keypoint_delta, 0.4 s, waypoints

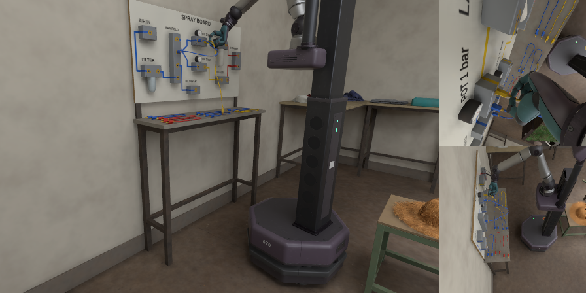R -68 -198 1635, -84 32 -44, 23 94 24, 0, tips 18 38 106, 19 51 108, 7 44 64, -10 41 58, -21 40 52. Base. Camera 996, 0 25 97, 100 -2 0

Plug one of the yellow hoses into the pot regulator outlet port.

R491492506498506505506514502t503521485i505481486m500500499r499501499l500501499 B500500500
